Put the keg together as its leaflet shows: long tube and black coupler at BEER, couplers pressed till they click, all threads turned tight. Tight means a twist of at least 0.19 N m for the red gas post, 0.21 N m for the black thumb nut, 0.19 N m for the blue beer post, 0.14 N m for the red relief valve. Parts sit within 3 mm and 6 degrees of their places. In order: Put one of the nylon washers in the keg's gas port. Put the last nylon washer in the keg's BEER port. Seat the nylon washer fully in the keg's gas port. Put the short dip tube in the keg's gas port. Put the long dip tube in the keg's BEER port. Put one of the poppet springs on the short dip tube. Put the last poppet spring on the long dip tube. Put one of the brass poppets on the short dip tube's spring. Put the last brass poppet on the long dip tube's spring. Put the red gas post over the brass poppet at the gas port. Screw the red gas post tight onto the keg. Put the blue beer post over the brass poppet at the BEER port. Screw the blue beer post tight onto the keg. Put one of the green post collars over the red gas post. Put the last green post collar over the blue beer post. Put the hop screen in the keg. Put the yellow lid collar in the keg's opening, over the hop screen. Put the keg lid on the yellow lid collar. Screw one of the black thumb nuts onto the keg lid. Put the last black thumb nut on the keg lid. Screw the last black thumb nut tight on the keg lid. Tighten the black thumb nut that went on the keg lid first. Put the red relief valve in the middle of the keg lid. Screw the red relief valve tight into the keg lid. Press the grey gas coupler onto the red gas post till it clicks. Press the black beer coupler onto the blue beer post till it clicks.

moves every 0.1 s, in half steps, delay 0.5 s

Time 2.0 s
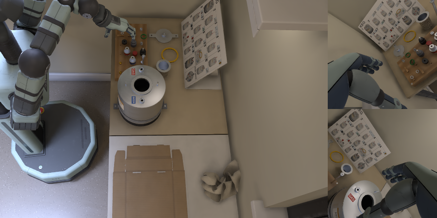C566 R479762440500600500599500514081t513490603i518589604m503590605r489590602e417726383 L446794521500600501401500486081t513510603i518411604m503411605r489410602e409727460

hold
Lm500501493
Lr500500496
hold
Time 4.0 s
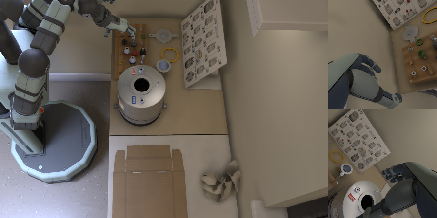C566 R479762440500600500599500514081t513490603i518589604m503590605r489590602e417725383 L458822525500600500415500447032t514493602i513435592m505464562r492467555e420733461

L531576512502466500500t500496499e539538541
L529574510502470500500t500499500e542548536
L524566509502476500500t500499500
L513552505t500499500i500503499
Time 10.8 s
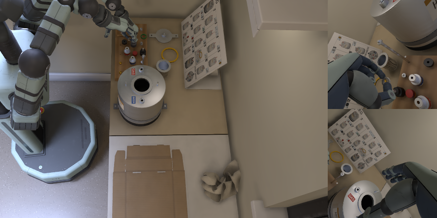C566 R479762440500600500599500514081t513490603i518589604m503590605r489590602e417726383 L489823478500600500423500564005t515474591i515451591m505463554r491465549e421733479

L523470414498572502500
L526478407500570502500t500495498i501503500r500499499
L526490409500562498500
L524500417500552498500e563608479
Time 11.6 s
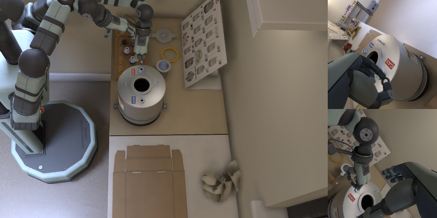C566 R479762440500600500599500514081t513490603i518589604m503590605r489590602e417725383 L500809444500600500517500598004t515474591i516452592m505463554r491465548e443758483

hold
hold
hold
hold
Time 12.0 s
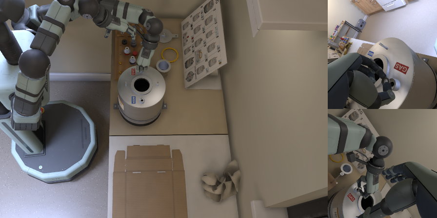C566 R479762440500600500599500514081t513490603i518589604m503590605r489590602e417725383 L502812436499600500530500595004t515474591i516452592m505463554r491464548e447767480

hold
hold
hold
L496500501
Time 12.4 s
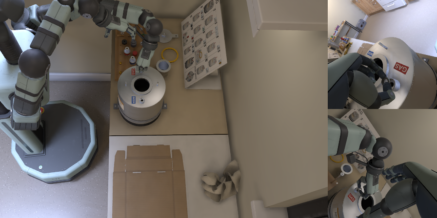C566 R479762440500600500599500514081t513490603i518589604m503590605r489590602e417725383 L502813436500600500530500595004t515474591i516452592m505463554r491464548e448767480

hold
L496500499
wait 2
Le498498498
Le495486503
Le491480506
Le491482506
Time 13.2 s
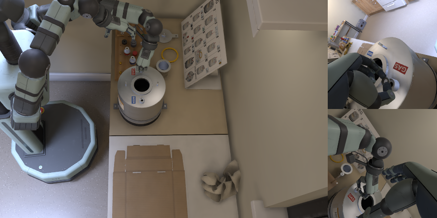C566 R479762440500600500599500514081t513490603i518589604m503590605r489590602e417725383 L502813436500600500530500595004t515474591i516452592m505463554r491464548e447767480

Le491484506
hold
Le495492503
L498504498503502504500
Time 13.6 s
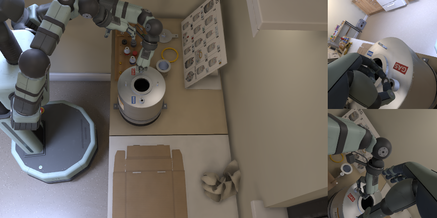C566 R479762440500600500599500514081t513490603i518589604m503590605r489590602e417725383 L502813436500600500530500595004t515474591i516452592m505463554r491464548e447765480

L498508498504502507500
L501510496504502509500
L502508498504502507500
L500508498503500505500
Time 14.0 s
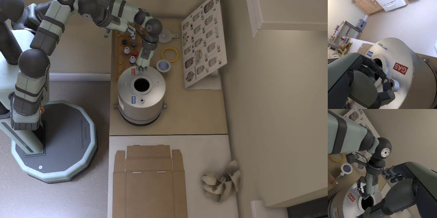C566 R479762440500600500599500514081t513490603i518589604m503590605r489590602e417725383 L502813436500600500530500595004t515474591i516452592m505463554r491464548e444760482

L498504498
L496504499500500500500t502495497i500503498
hold
hold
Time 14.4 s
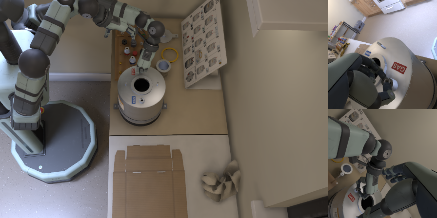C566 R479762440500600500599500514081t513490603i518589604m503590605r489590602e417725383 L502815436494600502531500595004t515474591i516452592m505463554r491464548e446763480

hold
L498494498
L498488498
L496490499
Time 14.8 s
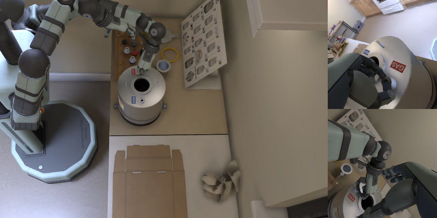C566 R479762440500600500599500514081t513490603i518589604m503590605r489590602e417725383 L502816436493600503531500595004t515474591i516452591m505463554r491464548e447765479

hold
hold
hold
hold
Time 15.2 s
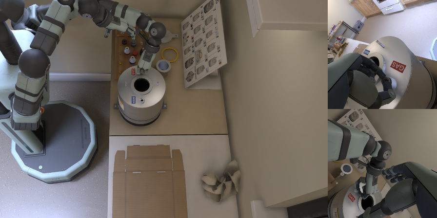C566 R479762440500600500599500514081t513490603i518589604m503590605r489590602e417725383 L503815436492600503531500595004t516474590i516452591m505463554r491464548e447765479

L500500500505500497500
L502502500509500496500
L504502497511500496500
L502502500511500496500
L500502500
L498504500
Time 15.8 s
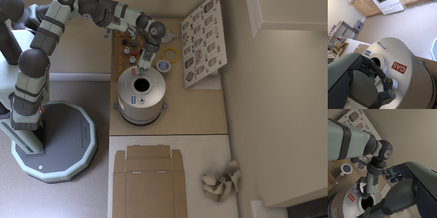C566 R479762440500600500599500514081t513490603i518589604m503590605r489590602e417725383 L503815436493600503531499595004t516474590i516452591m505463554r491464548e446765479

hold
L496504499
hold
hold
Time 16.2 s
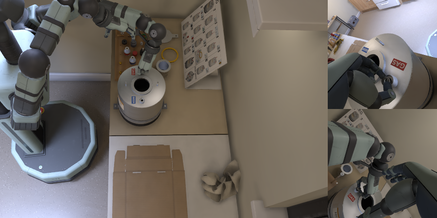C566 R479762440500600500599500514081t513490603i518589604m503590605r489590602e417725383 L504815436496599511531491595004t516474590i516452591m505463554r491464548e446764476

hold
Lt499495498i500503500
Le500498498
hold
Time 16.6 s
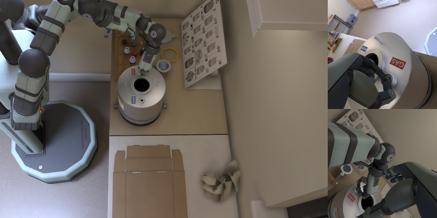C566 R479762440500600500599500514081t513490603i518589604m503590605r489590602e417725383 L504816436496599511531491595004t516473590i516452591m505463554r491464548e446764476

Lt500497499i500502500
L500502500500498500500t501500500i500500499
Li500499500
L498502500t500501500
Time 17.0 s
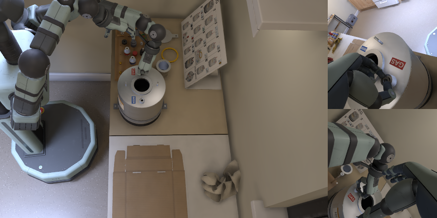C566 R479762440500600500599500514081t513490603i518589604m503590605r489590602e417725383 L504816436496599511531491595004t516474590i516452591m505463554r491464548e446763476

L498502500500498500500t500502500i500499500
L498502500502496500500i500498500
L498494500t499506500i499494501
L498482498t498507501i498489501m500501504r500501503
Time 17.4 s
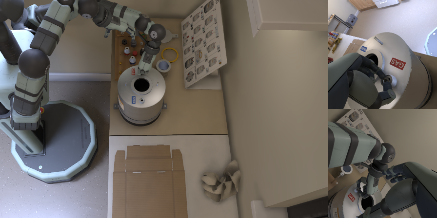C566 R479762440500600500599500514081t513490603i518589604m503590605r489590602e417725383 L504816436496599511531491595004t516474590i515452591m505463554r491464548e446763476

L498470498t498504500i499491501m500500505r500502505
L496466499500500498500t499500500i500496500m500500505r500502505
L496472499m500500505r500501504
L496484499i500501500r500500503
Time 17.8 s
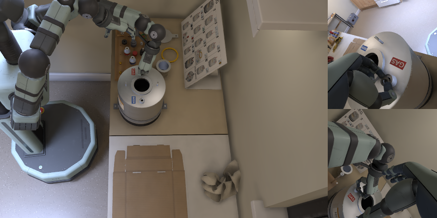C566 R479762440500600500599500514081t513490603i518589604m503590605r489590602e417725383 L504816436496599511529490595007t516476590i516450590m505463554r491464548e446762476

hold
Lm500500501
L498500500m500500501
L499504496
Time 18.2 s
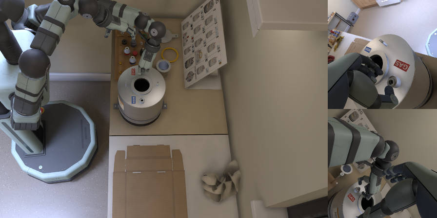C566 R479762440500600500599500514081t513490603i518589604m503590605r489590602e417725383 L504810436496599511529490595016t515480591i514441591m505463559r492466553e445760476

L504514489
L507522482
L507524482
L505520487
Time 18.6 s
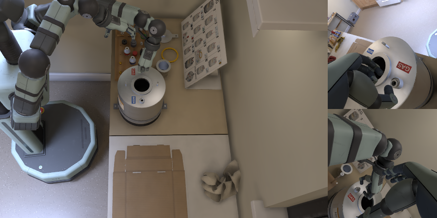C566 R479762440500600500599500514081t513490603i518589604m503590605r489590602e417725383 L504809436496599511529490595014t515479590i514442591m505463562r492466555e445760476

L501516494
L496510499
L494504499
L492502500
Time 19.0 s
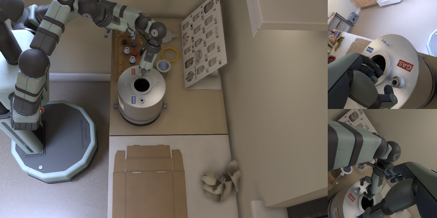C566 R479762440500600500599500514081t513490603i518589604m503590605r489590602e417725383 L505812434496599511529490595014t515479590i514442591m505463562r492466555e446763474

L492500500
L492498500
hold
L494498499t501500500
